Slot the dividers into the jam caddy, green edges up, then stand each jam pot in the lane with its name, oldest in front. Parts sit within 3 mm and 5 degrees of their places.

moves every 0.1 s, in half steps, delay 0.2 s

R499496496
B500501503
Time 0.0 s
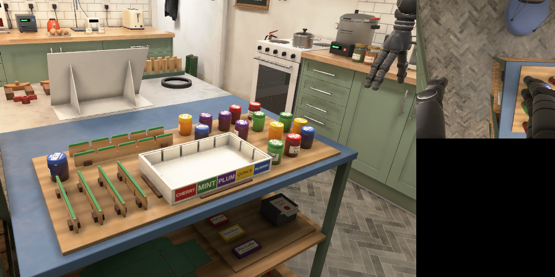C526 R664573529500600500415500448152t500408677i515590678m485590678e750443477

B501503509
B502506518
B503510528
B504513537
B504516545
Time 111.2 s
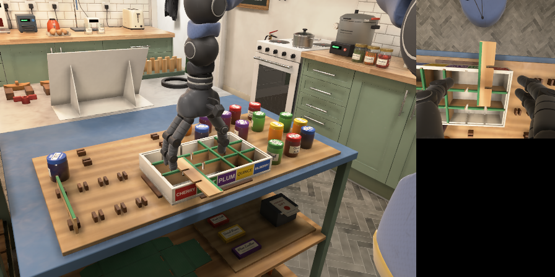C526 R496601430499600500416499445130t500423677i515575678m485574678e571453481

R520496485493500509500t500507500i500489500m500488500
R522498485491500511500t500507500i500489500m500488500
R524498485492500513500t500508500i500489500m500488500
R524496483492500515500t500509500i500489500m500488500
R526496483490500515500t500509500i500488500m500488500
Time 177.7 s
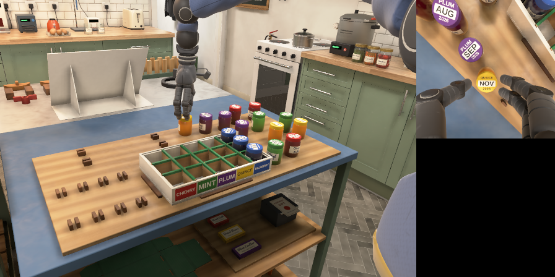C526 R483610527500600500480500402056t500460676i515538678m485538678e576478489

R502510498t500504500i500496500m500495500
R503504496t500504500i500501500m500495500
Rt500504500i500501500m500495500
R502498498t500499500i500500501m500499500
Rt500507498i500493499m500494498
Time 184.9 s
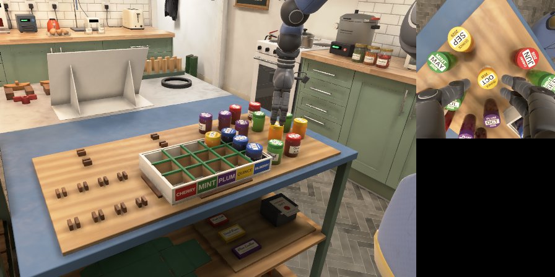C526 R567606518500600500480500402063t500457676i515542678m485542678e623436466

hold
R499506496t500504500i500495500m500495500
R499518496
R499526496t500504500i500495500m500495500
R499528496t500504500i500495500m500495500
R501524496t500504500i500495500m500495500
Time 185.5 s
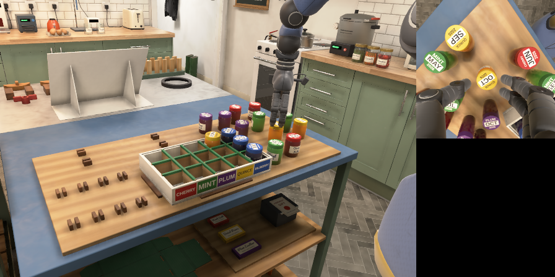C526 R567608517500600500480500402058t500459676i515540678m485539678e622438467

R501518496t500504500i500495500m500495500
R500512498t500504500i500495500m500495500
R500506498t500504500i500495500m500495500
Rt500504500i500499500m500495500
Rt500499500m500495500
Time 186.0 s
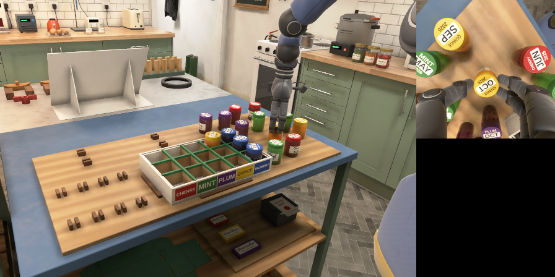C526 R567615517500600500480500402046t500465676i515533678m485532678e621442470

Rt500501500i500499500m500499500
Rt500508498i500492498m500494498
R500494498t500517495i500486496m500489496
R500488498t500523493i500482495m500484495
R500468498i500483495
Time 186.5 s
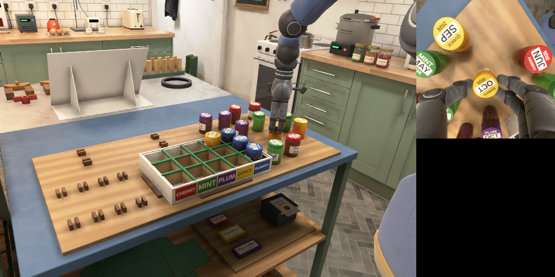C526 R567615517500600500480500402044t500464677i515532678m485529678e621442470

R499446496m500484495
R488422485
R474410471
R456418457
R442436443
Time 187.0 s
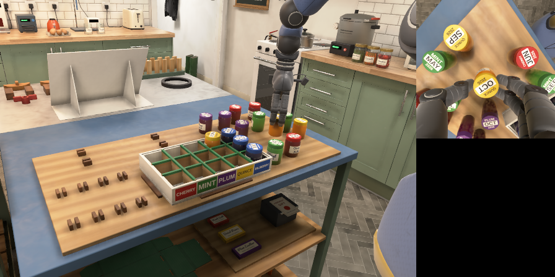C526 R566605516500600500479500402040t500467676i515531678m485528678e623435465

R431456434
R424472429
R422486427
R424492425e473520526
R422494425
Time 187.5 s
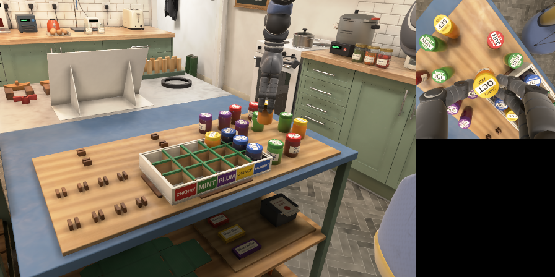C526 R550590501500600501479501402040t500467676i515531678m485528678e621427459

R424496425
R424498425
R426496429
R435500436
R449508448
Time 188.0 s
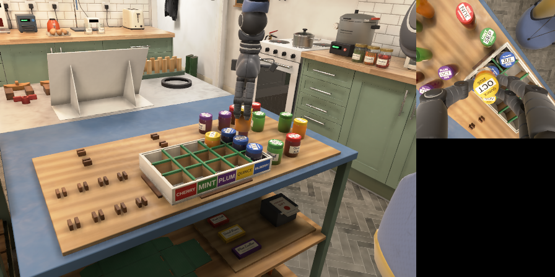C526 R529589482500600501479501402040t500467676i515531678m485528678e612431466

R468524468
R486538484
R499536494
R504526498
R504512498
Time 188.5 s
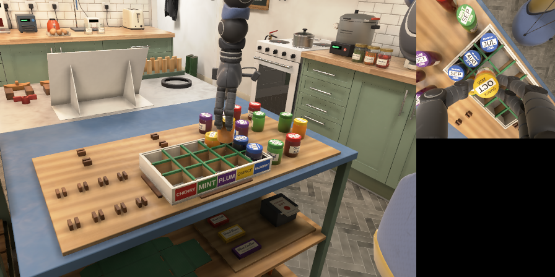C526 R517595471500600500479500402040t500467676i515531678m485528678e602439473

hold
hold
hold
hold
hold
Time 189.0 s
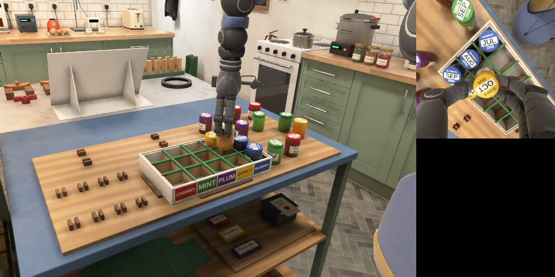C526 R517599470500600500480500402040t500467676i515531678m485528678e601442474

R504496499
hold
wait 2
R499510496
R497526494
R497536494
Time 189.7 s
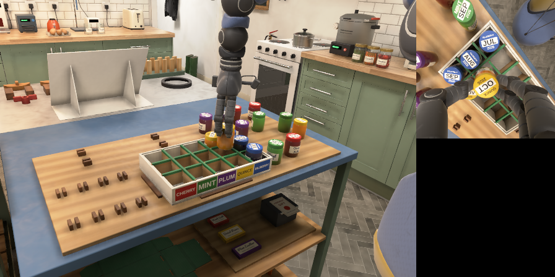C526 R517599471500600500480500402040t500467676i515531678m485528678e601441474

R500538498
R502536498
R502530498
R503522496
R504512498
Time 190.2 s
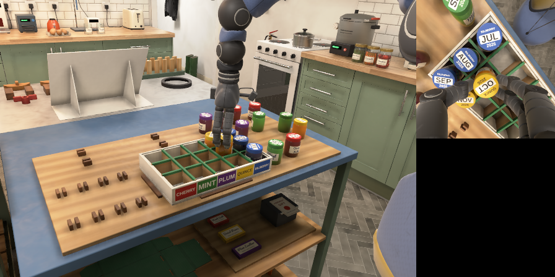C526 R516610470500600500480500402040t500467676i515531678m485528678e596450479

R502504498
R502500498
R502498498
hold
hold
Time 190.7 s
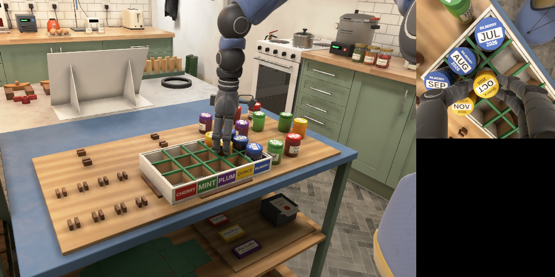C526 R516613470500600500480500402040t500467676i515531678m485528678e596451480

R502500498t500511497i500491498m500492498
R502502498t500501500i500499500m500499500
R502500498t500499500i500502500m500502500
R502496498t500498500i500503500m500503500
R502480498t500497500i500504500m500504500
R504462499t500492500i500509500m500511500
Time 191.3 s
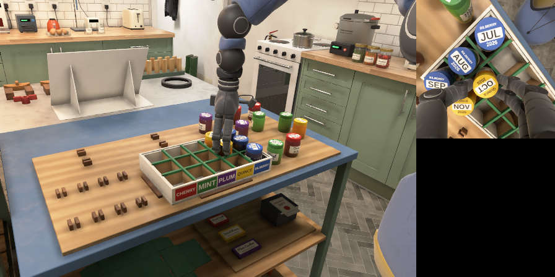C526 R516613470500600500480500402044t500465676i515532678m485529678e596451480

R517456508t500490500i500509500m500512500
R535466520t500494500m500509500
R558480541
R576492559
R587496567
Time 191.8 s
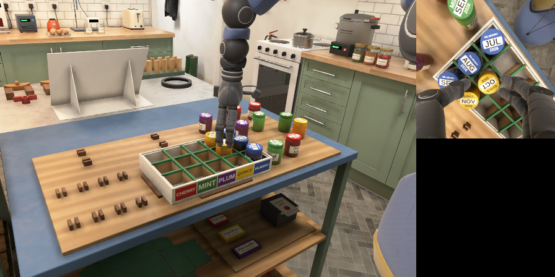C526 R521605473500600500480500402063t500456676i515542678m485541678e602442474

R588496569
R587496567
R589498565
R589496567
R587498567
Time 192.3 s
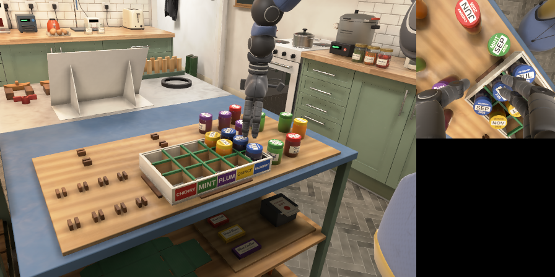C526 R542605490500600500480500402064t500456676i515542678m485542678e612435468

R587498565
R587498567
R587496567
R587496567
R585498566
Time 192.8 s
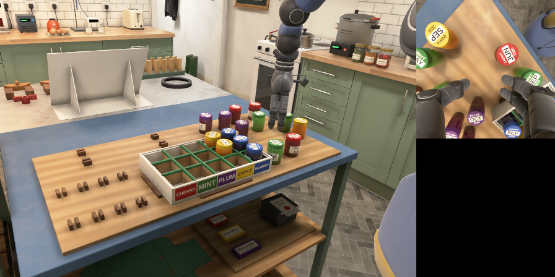C526 R566605509500600499480499402064t500456676i515542678m485542678e619431463

R580498560
R567498550
R549498538
R531500522
R515500510
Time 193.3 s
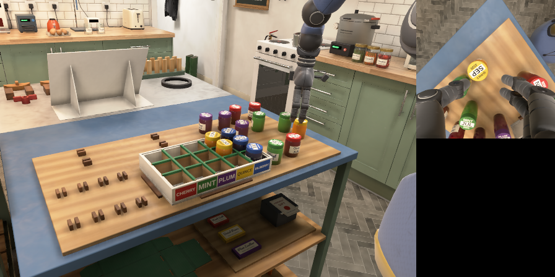C526 R589605527500600499480499402064t500456676i515542678m485542678e624432462

R504500501
hold
hold
hold
hold
R498498496
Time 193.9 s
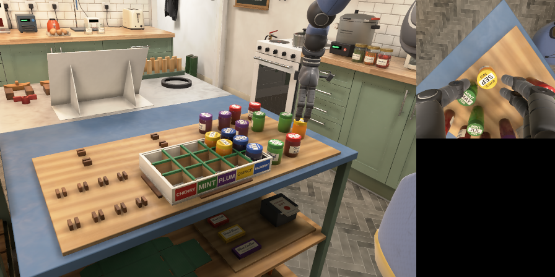C526 R592606529500600500480500402064t500456676i515542678m485542678e624432463

hold
R498498498
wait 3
R500506498t500505500i500495500m500495500
R501516496
R502524498
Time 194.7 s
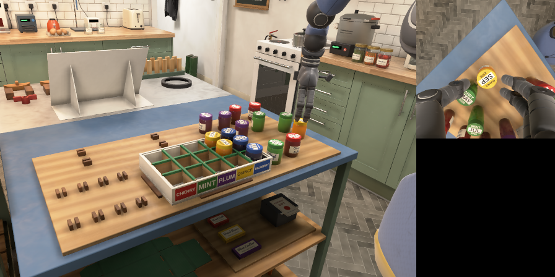C526 R592606529500600500480500402064t500456676i515542678m485542678e624433463

R502526500t500505500i500495500m500495500
R502524498t500505500i500495500m500495500
R499520496
R499512496t500505500i500495500m500495500
R500504498t500505500i500501500m500495500
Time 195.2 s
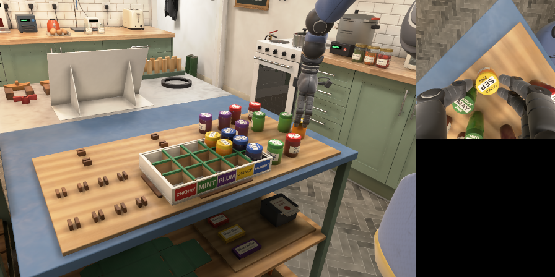C526 R592613529500600500480500402050t500463676i515536678m485535678e623437466

Ri500501500
Ri500497500m500498500
Rt500511497i500490498m500492498
Rt500519494i500484496m500486496
R500494498t500521493i500484496m500484495
R500486498t500522493i500483496m500483495
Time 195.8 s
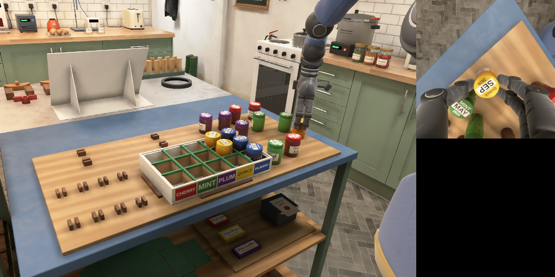C526 R592615529500600500480500402042t500467676i515532678m485531678e623438467

R499464496
R495440495
R486418482e508462469
R471408465e507452461
R455418445
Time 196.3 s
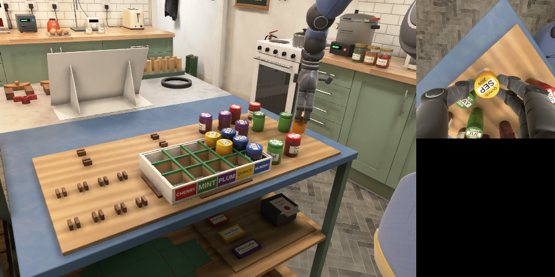C526 R591604528500600500480500402040t500469676i515532678m485530678e625431461

R439438431
R430462424
R427478421
R425488419
R427492417
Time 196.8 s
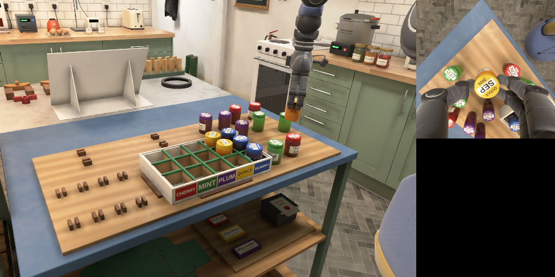C526 R577590512500600501479501402040t500469676i515532678m485530678e624420452

R427496415
R425496415
R427496417
R427496415
R427498415
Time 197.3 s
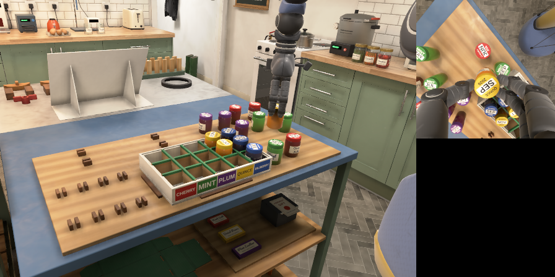C526 R557589490500600501479501402040t500469676i515532678m485530678e620418452

R427498415
R427496417
R427496419
R436500426
R445508436
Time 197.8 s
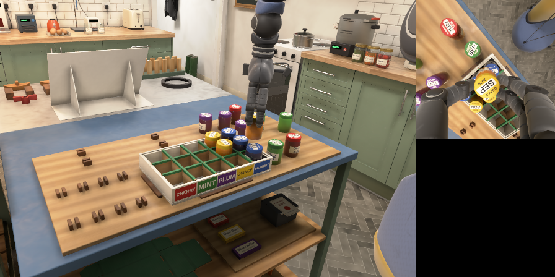C526 R534589466500600501479501402040t500469676i515532678m485530678e608421458

R467524460
R483536480
R497536492
R502528498
R504514498
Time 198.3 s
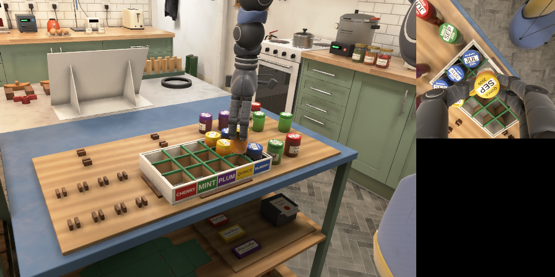C526 R526596457500600500480500402040t500469676i515532678m485530678e600427465

hold
hold
hold
hold
hold
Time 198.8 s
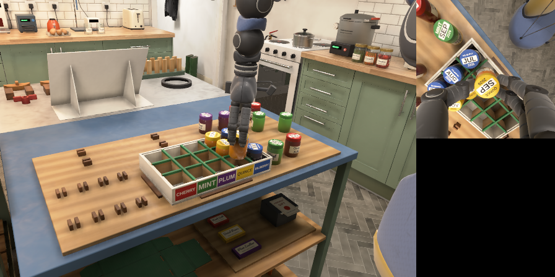C526 R526599457500600500480500402040t500469676i515532678m485530678e598431467

hold
R504496498
hold
R504496498
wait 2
R500510498i500482495
R498526498
R498536498
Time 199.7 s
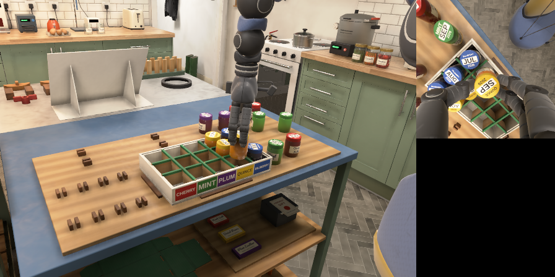C526 R526599457500600500480500402040t500469676i515532678m485530678e599430467

R500538498
R502536498
R502532498
R502522498
R502512498
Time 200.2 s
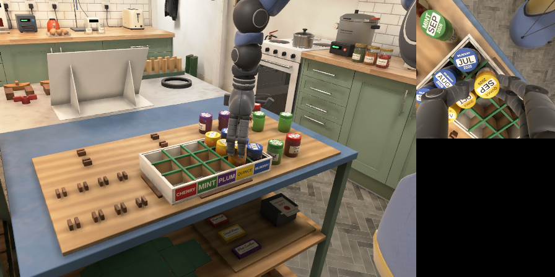C526 R526609457500600500480500402040t500469676i515532678m485530678e594438473

R504504498
R504500498
hold
R502500498
hold
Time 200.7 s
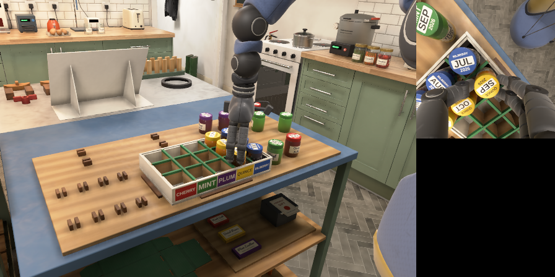C526 R526613457500600500480500402040t500469676i515532678m485530678e593442475

hold
R502502498t500515496i500487497m500487497
Rt500505499i500495499m500496499
Rt500499500i500501500m500501500
R501496496t500498500i500502500m500502500
R502480498t500497500i500504500m500504500
R502464498t500497500i500504500m500504500
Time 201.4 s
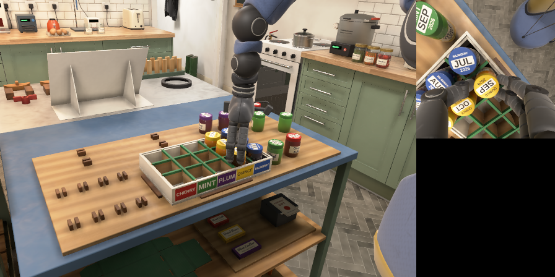C526 R526613457500600500480500402042t500467676i515532678m485531678e593442475

R504458503t500490500i500509500m500511500
R506466513t500492500i500507500m500509500
R509480541e510480487
R511490571
R516496591t500499500
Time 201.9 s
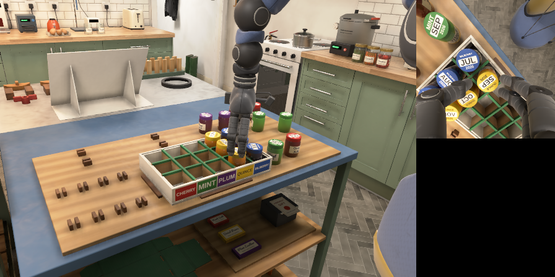C526 R526606458500600500480500402059t500459677i515540678m485540678e596436471

R519496600
R521498602
R519496602
R519496602
R519496602
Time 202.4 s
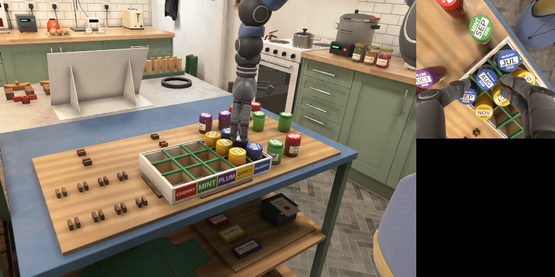C526 R531605485500600499480499402063t500457676i515542678m485542678e600433469

R519498598
R518498590
R514498575
R511498555
R508500533
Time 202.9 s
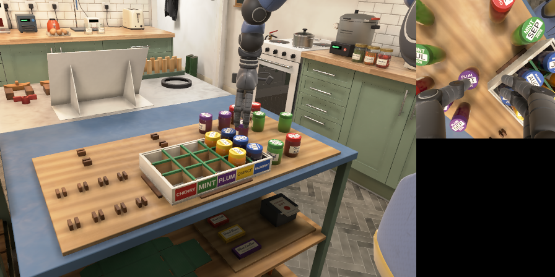C526 R535605509500600499480499402063t500457676i515542678m485542678e599435470

R504500516
hold
hold
hold
hold
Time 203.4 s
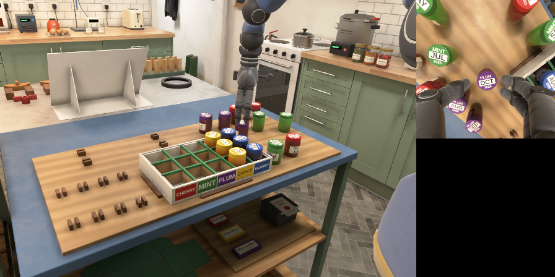C526 R536606518500600500480500402063t500457676i515542678m485542678e598437472

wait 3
R499506496t500505500i500495500m500495500
R498516496
R498526498t500505500
R498528500t500505500i500495500m500496500
R500524500t500505500i500495500m500495500
R502518498t500505500i500495500
